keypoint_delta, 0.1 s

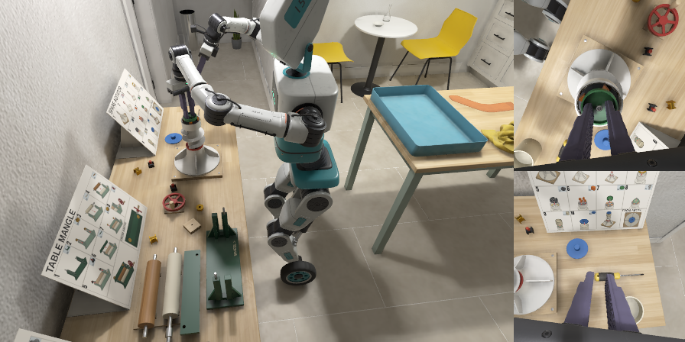R -273 681 1361, -44 90 4, 9 0 100, 19. L -279 733 1105, 0 100 0, -74 0 -67, 19. Base. Camera 1791, 1 69 72, 100 -1 0

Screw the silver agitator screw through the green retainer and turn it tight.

R500500500 L500500500501500494502500507 B500500500
